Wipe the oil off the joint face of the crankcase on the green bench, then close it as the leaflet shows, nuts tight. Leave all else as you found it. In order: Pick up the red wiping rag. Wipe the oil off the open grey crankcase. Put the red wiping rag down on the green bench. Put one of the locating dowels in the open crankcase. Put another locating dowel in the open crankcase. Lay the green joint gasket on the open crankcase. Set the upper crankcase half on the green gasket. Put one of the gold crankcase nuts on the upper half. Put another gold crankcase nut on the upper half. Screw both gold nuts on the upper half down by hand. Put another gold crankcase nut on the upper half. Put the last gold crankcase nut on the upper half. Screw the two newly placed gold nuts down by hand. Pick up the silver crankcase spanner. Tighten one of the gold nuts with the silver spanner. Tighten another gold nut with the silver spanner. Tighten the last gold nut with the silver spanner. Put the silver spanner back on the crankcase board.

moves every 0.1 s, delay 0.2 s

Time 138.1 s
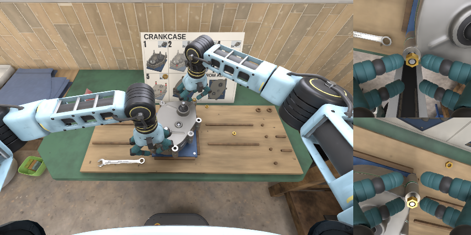C555 R515624362498600507595500531017t519483609i519517609m481517609r481483609e569565302 L480625305502600492597500523017t519517609i519483609m481483609r481517609e405572291 E500555

hold
hold
Rt500505500i500495500m500495500r500505500 L500500498t500495500i500505500m500505500r500495500
L500500498499500500500
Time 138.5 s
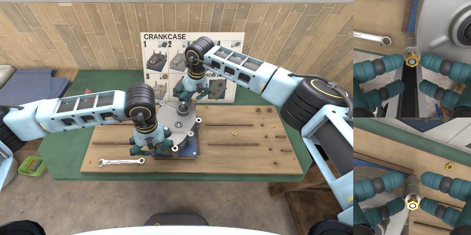C555 R515625362498600508595500531017t519483609i519517609m481517609r481483609e570565302 L480625305502600492597500523017t519517609i519483609m481483609r481517609e405572291 E500555

Rt500505500m500495500 Lt500495500i500505500m500505500r500495500
R500500499501501501500t500505500i500495500m500499500r500505500 Lt500500499m500505500r500495500
Rt500505500i500495500m500501500r500499500 Li500500499m500505500r500495500
R500500499500502501500t500505500i500495500r500499500 L499500498500502500500m500505500r500495500
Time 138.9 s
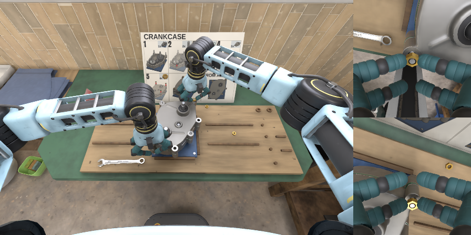C555 R515625362498600508595500531007t519489609i519512609m481513609r481487609e570565302 L480625305502600491597500523010t519513610i519487610m481488609r481511609e405572291 E500555

R502500499500511500500t500505500i500495500 L498500498500512500500m500505500r500495500
R504499500500523500500t500502500i500497500m500499499r500501500 L496499498500524500500i500501499m500501499r500499499
R507499499500538500500t500500499i500499498m500496498r500504498 L494499499500538499500t500498499i500504498m500502498r500498498
R508499498500548500500i500499498m500497498r500503498 L492499499500548499500t500496498i500507496m500504496r500496496
